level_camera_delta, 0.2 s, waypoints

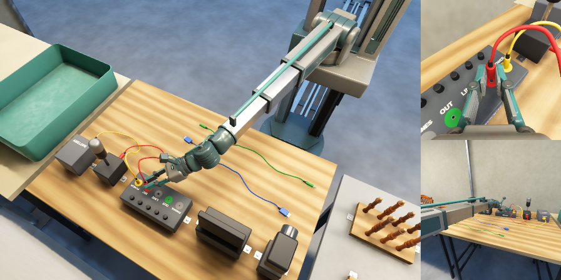R -218 864 414, -88 41 -24, -26 -1 96, 13. Base. Camera 954, -1 83 56, 100 1 0

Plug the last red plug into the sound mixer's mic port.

R500523500500500499487 B500500500
